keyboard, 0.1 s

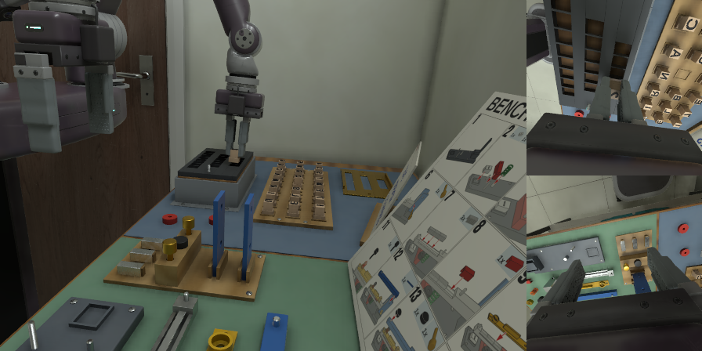R -210 92 426, 0 100 0, 14 0 99, 94. L -50 193 785, -6 100 -7, 99 5 -14, 16. Base. Camera 292, 2 30 95, 100 -5 0

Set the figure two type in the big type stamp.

L> f2 s1 x16
